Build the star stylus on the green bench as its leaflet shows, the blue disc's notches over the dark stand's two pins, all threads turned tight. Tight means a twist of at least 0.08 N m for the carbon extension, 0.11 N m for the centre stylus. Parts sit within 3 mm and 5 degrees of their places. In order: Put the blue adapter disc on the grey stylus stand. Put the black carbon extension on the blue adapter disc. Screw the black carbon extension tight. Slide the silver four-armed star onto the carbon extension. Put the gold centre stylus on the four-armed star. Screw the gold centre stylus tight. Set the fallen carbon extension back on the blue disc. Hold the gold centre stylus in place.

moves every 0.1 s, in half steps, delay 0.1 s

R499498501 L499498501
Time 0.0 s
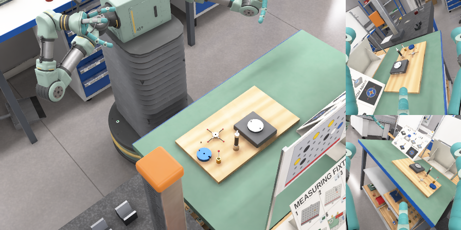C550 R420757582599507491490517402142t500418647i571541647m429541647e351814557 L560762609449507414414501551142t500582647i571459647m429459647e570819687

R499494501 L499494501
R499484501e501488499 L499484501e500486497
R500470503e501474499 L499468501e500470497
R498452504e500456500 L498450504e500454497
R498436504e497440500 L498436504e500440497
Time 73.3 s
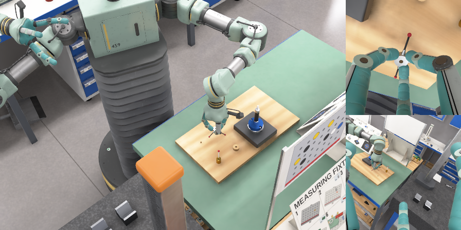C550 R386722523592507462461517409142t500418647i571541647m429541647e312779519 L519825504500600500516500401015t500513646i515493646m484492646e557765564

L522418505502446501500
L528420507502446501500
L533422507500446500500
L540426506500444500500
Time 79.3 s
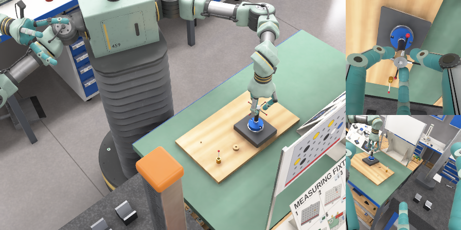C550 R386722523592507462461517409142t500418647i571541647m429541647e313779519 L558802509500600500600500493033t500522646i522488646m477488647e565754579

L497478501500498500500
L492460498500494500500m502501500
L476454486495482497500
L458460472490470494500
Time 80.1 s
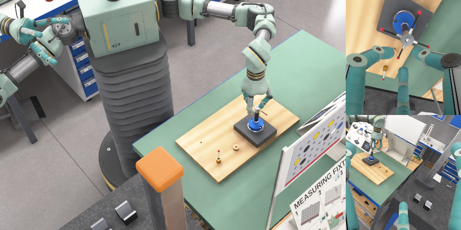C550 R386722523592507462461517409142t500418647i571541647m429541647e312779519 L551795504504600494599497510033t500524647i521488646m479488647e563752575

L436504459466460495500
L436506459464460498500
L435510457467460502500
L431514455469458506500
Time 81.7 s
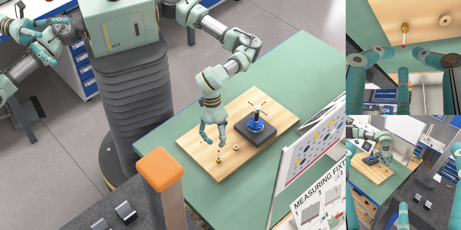C550 R386722523592507462461517409142t500418647i571541647m429541647e313779519 L518810479510593466558522578033t500524647i521488646m479488647e550772556

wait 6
L503498504
hold
hold
L503504499507500504500
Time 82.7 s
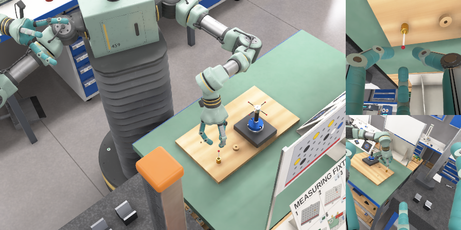C550 R386722523592507462461517409142t500418647i571541647m429541647e313779519 L518811479510593466558523578033t500524647i521488646m479488647e550772557

L503512495515500506500
L504524489526500507500
L506536485536500509500
L505542482542500512500
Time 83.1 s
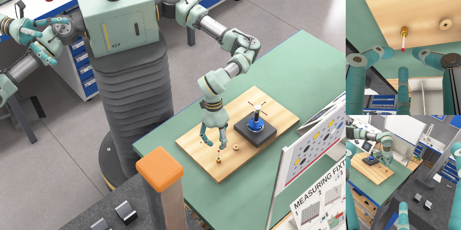C550 R386722523592507462461517409142t500418647i571541647m429541647e313779519 L519813478507596473557518580033t500524647i521488646m479488647e549772555

L505544482543500513500t500497500i497502500m503502500
L505546487535500511500t500496499i496502499m504503499
L505548491528500507500t500498500i498501500m502501500
L504554497518500505500
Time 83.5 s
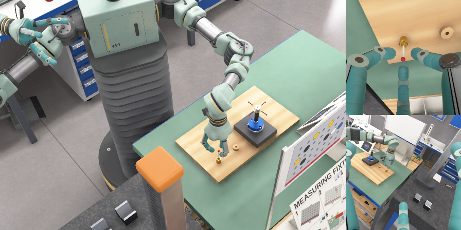C550 R386722523592507462461518409142t500418647i571541647m429541647e312779519 L519821476501600496557503582026t500521646i518489646m482489646e540770546

L502558501
L501560503
L501556503
L502538501
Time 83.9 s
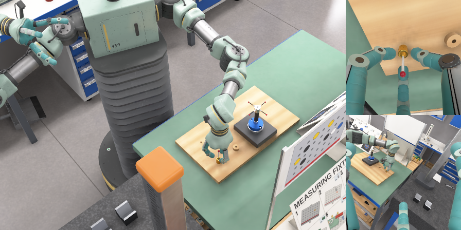C550 R386722523592507462461517409142t500418647i571541647m429541647e312779519 L519829476499600500557500582027t500522647i519489646m481489646e537773544

L501522503
hold
Lt500495500i497502500m503502500
Lt500489500i490506500m510506500
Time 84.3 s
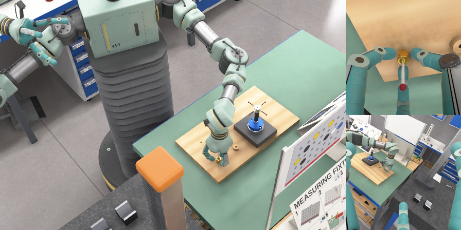C550 R386722523592507462461517409142t500418647i571541647m429541647e312779519 L519833475499600500557500582027t500521647i519489646m481489647e536776544

Lt500496498i496503498m504503498
Lt500497500i498501500m502501500
Lt500497499i497501499m503502499
Lt500493498i493504498m507504498
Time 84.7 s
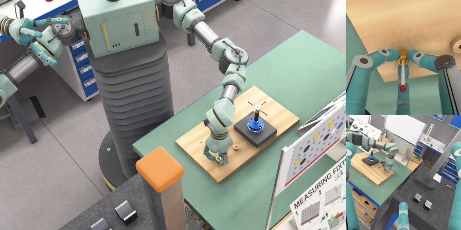C550 R386722523592507462461517409142t500418647i571541647m429541647e312779519 L519833475499600500557500582016t500515647i514492646m486492646e536776544

Lt500491496i489506495m511506495
hold
hold
L503478504500496500500i491506495
L503456504500490500500
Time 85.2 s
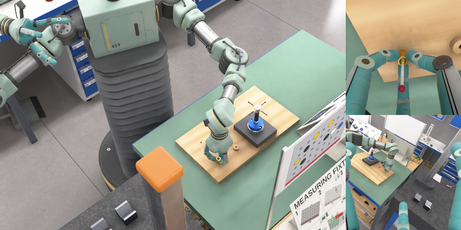C550 R386722523592507462461517409142t500418647i571541647m429541647e312779519 L519833475499600500557500582013t500513646i513492646m487492647e536776544

L509428509500478500500
L515408515500466500500
L525396525500456500500
L536390534500452500500
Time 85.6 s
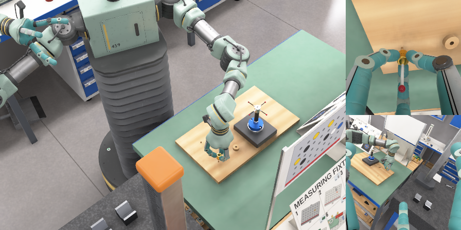C550 R386722523592507462461517409142t500418647i571541647m429541647e312779519 L520826476500600500550500587013t500513646i513492646m487492647e538772545

L548394545500450500500
L557400555500448500500
L566410562500448500500
L570418567500448500500
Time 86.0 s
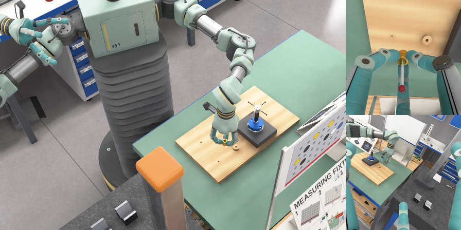C550 R386722523592507462461517409142t500418647i571541647m429541647e313779519 L526810481500600500526500596012t500513646i513492646m487492647e544764549

L577428571500448500500
L580434574500448500500
L583444576502448501500
L586450580502448501500
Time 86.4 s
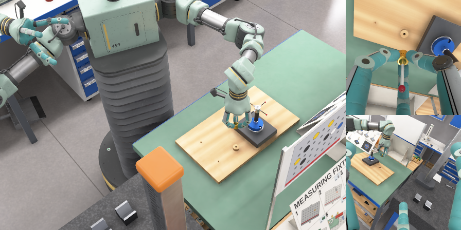C550 R386722523592507462461517409142t500418647i571541647m429541647e313779519 L537799491500600499500501600012t500513646i513492646m487492647e553758558

L586458580502448501500
L583464576500452500500
L570476567500458500500
L557488555500466500500
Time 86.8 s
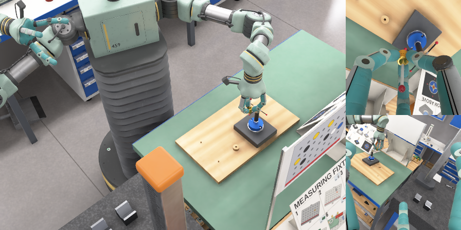C550 R386722523592507462461517409142t500418647i571541647m429541647e313779519 L549792502500600500473500596012t500513646i513492646m487492647e560755569

L535496536
hold
L507498508
hold
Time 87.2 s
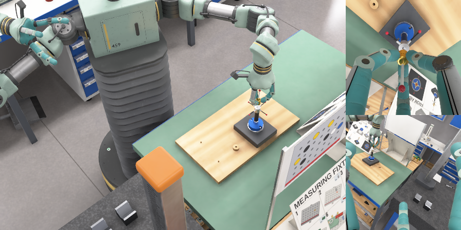C550 R386722524592507462461517409142t500418647i571541647m429541647e313779519 L556791509500600499460500591012t500513646i513492646m487492647e563755576

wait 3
L501498503
L499500502
L499504502
L498508503
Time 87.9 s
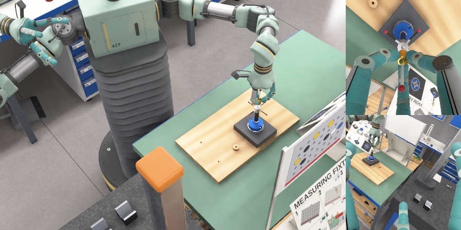C550 R386722523592507462461517409142t500418647i571541647m429541647e313779519 L557791509500600500459500591012t500513646i513492646m487492647e564754576

L498512503
L500514504
L501514503
L501514503
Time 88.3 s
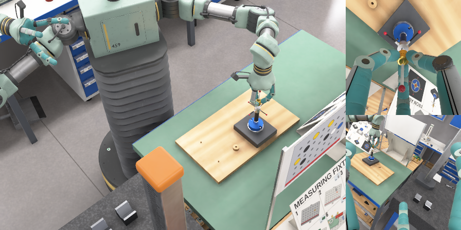C550 R386722523592507462461517409142t500418647i571541647m429541647e313779519 L557793509500600500459500591012t500513646i513492646m487492647e564756576

L499512502
L499512502
L499508502
hold
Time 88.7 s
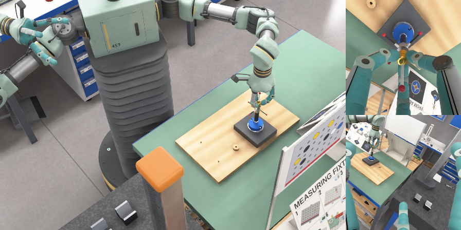C550 R386722523592507462461517409142t500418647i571541647m429541647e313779519 L557796509500600500459500591012t500513646i513492646m487492647e564758576

hold
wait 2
L501500503500508500500i489506494m511507493
L501500503500522500500t500491496i488507493m512507493
L501500503500560500500
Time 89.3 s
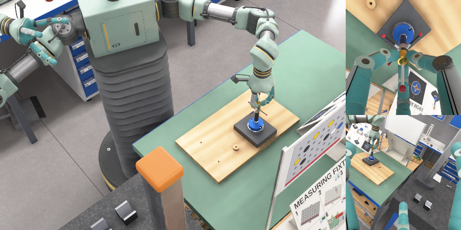C550 R386722523592507462461517409142t500418647i571541647m429541647e313779519 L557796509500600500460500591012t500513646i513493646m487493646e564758576

L501500503500598500500m513507493
L499500502500630500500
L499500502500644500500
L499500502500650500500
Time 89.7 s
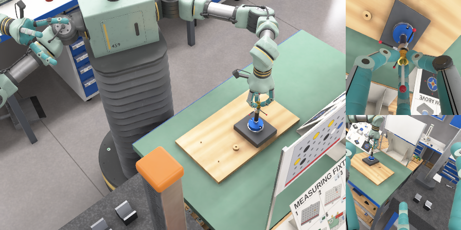C550 R386722523592507462461517409142t500418647i571541647m429541647e313779519 L557796509500600500497500600012t500513646i512493646m487493646e564756577

L499500502500652500500
L499500502500654500500
L499500502500654500500
L499500502500654500500
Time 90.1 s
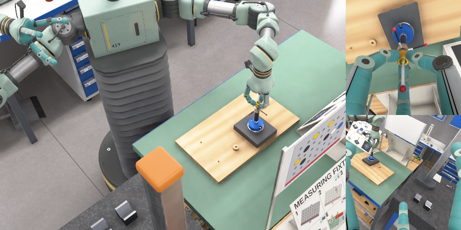C550 R386722523592507462461517409142t500418647i571541647m429541647e313779519 L557796509500600500568500574012t500513646i512493646m487493646e564752578

L499500502500654500500
L500500504500654500500
L500500504500654500500
L500500504500654500500
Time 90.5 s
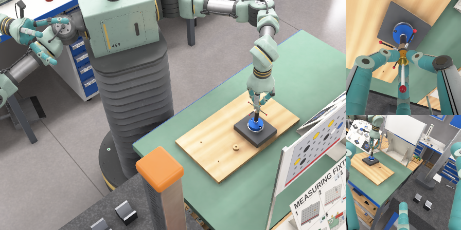C550 R386722523592507462461517409142t500418647i571541647m429541647e313779519 L557796509500600500600500504012t500514647i512493646m487493646e564748578

L498500503500654500500
L498500503500654500500
L499500502500654500500
L501500503500654500500
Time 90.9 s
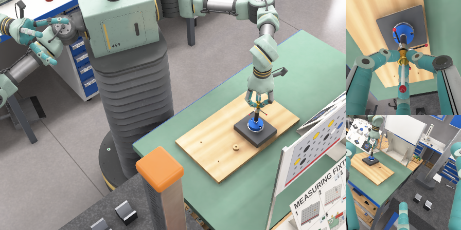C550 R386722523592507462461517409142t500418647i571541647m429541647e313779519 L557796509500600500573500432012t500514647i512493646m487493646e564745579

L501500503500654500500i489507494m513505493
L501500503500654500500
L498500503500654500500
L498500503500654500500
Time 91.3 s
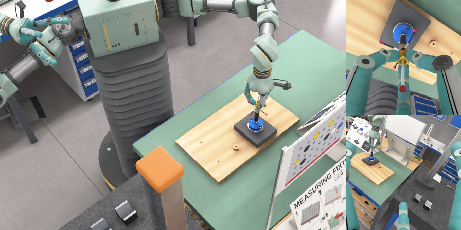C550 R386722523592507462461517409142t500418647i571541647m429541647e313779519 L557796509500600500503500400012t500513647i512493646m487493646e564742580

L500500504500654500500
L501500503500654500500
L501500503500654500500
L501500503500652500500
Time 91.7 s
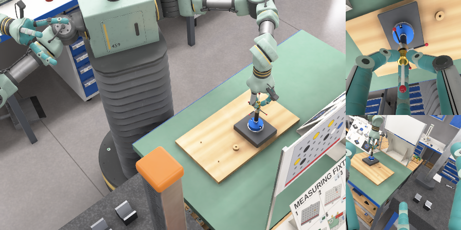C550 R386722523592507462461517409142t500418647i571541647m429541647e313779519 L557796509500600500431500427012t500513647i512493646m488493646e563740580

L501500503500652500500
L501500503500652500500
L501500503500654500500
L501500503500654500500
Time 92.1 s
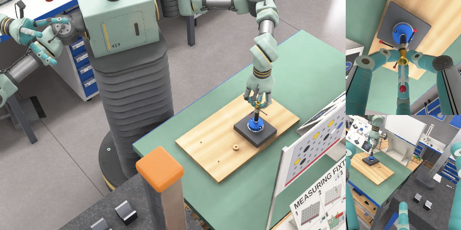C550 R386722523592507462461517409142t500418647i571541647m429541647e313779519 L556796509500600500400500497012t500513646i513493646m488493646e563737580

L501500503500648500500t500493497i492506496m510505496
L501500503500618500500t500497499i497502499m503502499
L501500503500580500500t500501500i501500500m499500500
Lt500502500i502499500m498499500
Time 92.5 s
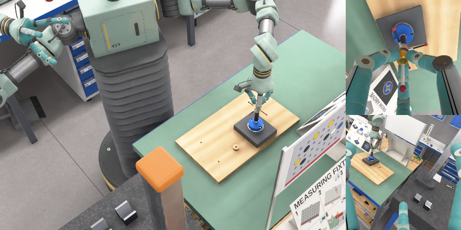C550 R386722523592507462461517409142t500418647i571541647m429541647e313779519 L556796509500600500425500566013t500514647i513493646m487493647e562735580

Lt500503500i503499500m498498500
Lt500504500i503498500m497497500
L499498502500502500500t500508500i506497500m495497500
Lt500506500i504497500
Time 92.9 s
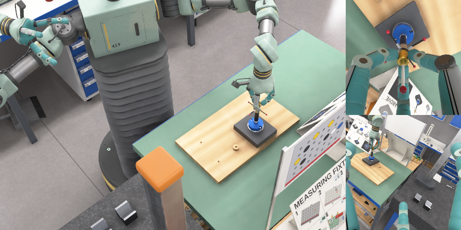C550 R386722523592507462461517409142t500418647i571541647m429541647e313779519 L557797509500600500439500579019t500517647i516491647m484491647e562735580

Li503498500m497498500
L499498502500494500500
L501498503500456500500
L501498503500412500500
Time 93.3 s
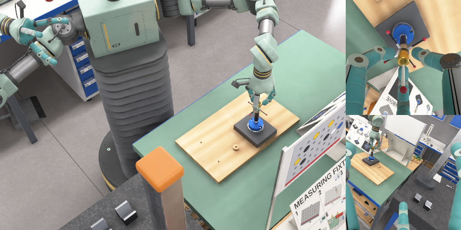C550 R386722523592507462461517409142t500418647i571541647m429541647e313779519 L557797509500600500438500578030t500523647i520488647m480489647e562735580

L501496503500376500500
L500496504500356500500
L500496504500348500500
L498498503500346500500
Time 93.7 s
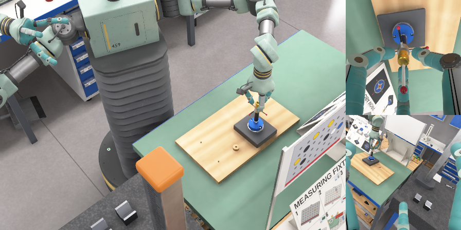C550 R386722523592507462461517409142t500418647i571541647m429541647e313779519 L557797509500600500408500540030t500523647i520488647m480488647e562736580

L499498502500346500500
L499498502501346498500
L499496502500344500500
L501498503501344498500
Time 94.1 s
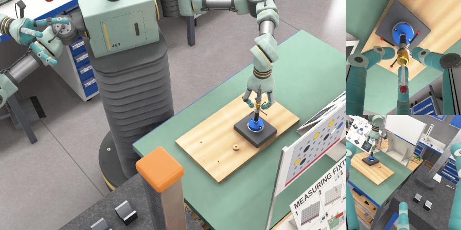C550 R386722523592507462461517409142t500418647i571541647m429541647e313779519 L557797509500600500407500463030t500523647i520488647m480488647e563738580

L499498502500344500500
L501498503500344500500
L499498502500344500500
L501498503500344500500e502528492
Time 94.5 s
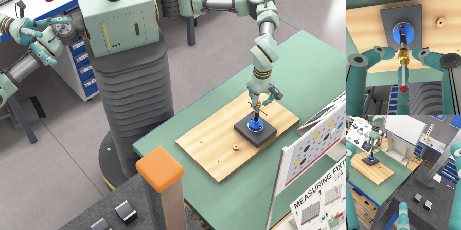C550 R386722523592507462461517409142t500418647i571541647m429541647e313779519 L557797509500600500462500407030t500523647i520488647m480488647e563741580

L498498503500346500500
L500498504500346500500
L498498503500346500500
L499496502500344500500
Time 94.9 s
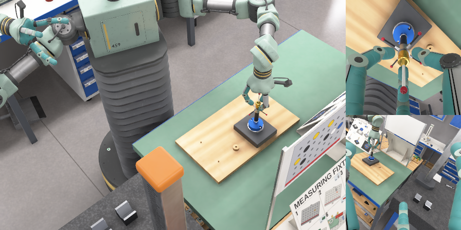C550 R386722523592507462461517409142t500418647i571541647m429541647e313779519 L557797509500600500539500408030t500523647i520488647m480488647e564744579

L499498502500344500500
L499498502500344500500
L501498503500344500500
L501498503500344500500
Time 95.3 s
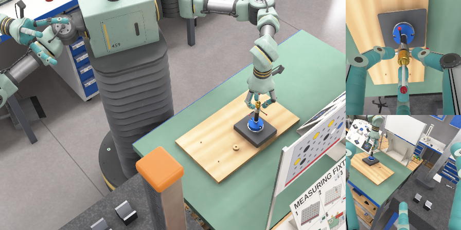C550 R386722523592507462461517409142t500418647i571541647m429541647e313779519 L557797509500600500593500464030t500523647i520488647m480488647e564748579

L501496503500346500500
L499498502500346500500
L499496502500346500500
L499498502502344501500
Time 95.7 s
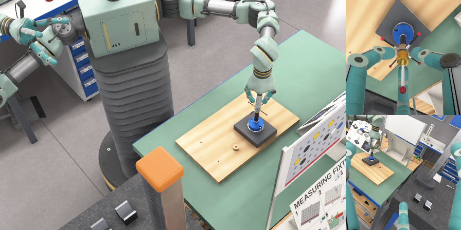C550 R386722523592507462461517409142t500418647i571541647m429541647e313779519 L557796509500600500591500541030t500523647i520488647m480488647e564751579

L499498502500344500500
L499498502500344500500t500495500i497502500m503502500
L498498503500346500500t500487500i490506500m510506500
L498498503500352500500i490506500m510506500
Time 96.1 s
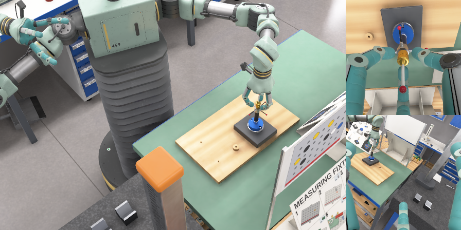C550 R386722523592507462461517409142t500418647i571541647m429541647e313779519 L557796509500600500534500594029t500522647i520489647m481489647e564754577

L498498503500380500500t500497498i496503498m504503498
L499498502500418500500t500496496i493504495m507504495
L501498503500462500500t500492495i488505493m511507493
L501496503500502500500t500491496
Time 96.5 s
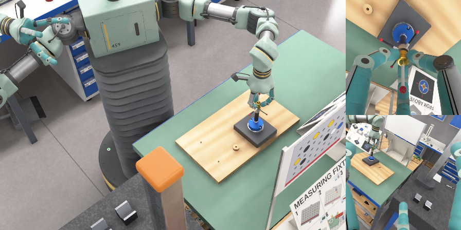C550 R386722523592507462461517409142t500418647i571541647m429541647e313779519 L557797509500600500468500595014t500515646i514493646m487492646e564757577

L501496503500552500500
L501496503500596500500
L499496502500628500500t500494497i491503496m508506495
L499496502499644502500t500495498i494503497m506505496
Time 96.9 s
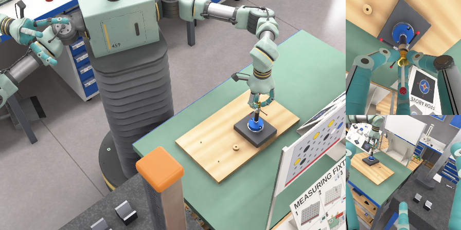C550 R386722523592507462461517409142t500418647i571541647m429541647e313779519 L557797509500600500481500598012t500514646i513493646m487492646e564757577

L499496502499650502500i493504497m507505496
L498496503499652502500t500494497i493505496m509505495
L498496503500652500500t500492496i491506495m511506494
L498496503500654500500
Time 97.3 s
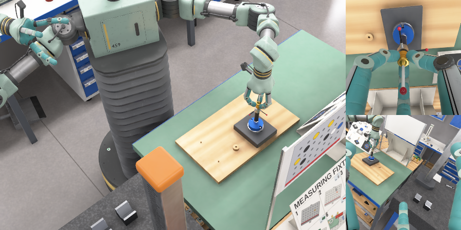C550 R386722523592507462461517409142t500418647i571541647m429541647e313779519 L557797509500600500560500580013t500514646i512492646m486493646e564752578

L499496502500654500500
L499496502500654500500m511506494
L501496503500654500500
L500496504500654500500
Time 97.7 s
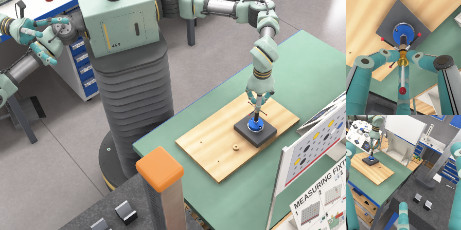C550 R386722523592507462461517409142t500418647i571541647m429541647e313779519 L557797509500600500597500523013t500514646i512493646m486493646e564749578

L500496504499654502500
L498496503499654502500
L499496502499654502500
L499496502498654499500
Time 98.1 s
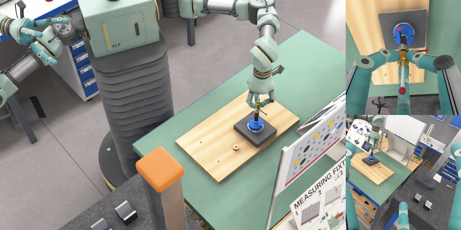C550 R386722523592507462461517409142t500418647i571541647m429541647e313779519 L557797509500600500585500447013t500514646i512493646m486493646e564746579

L499496502498654499500
L498498503498654499500
L499496502500652500500
L499498502500652500500
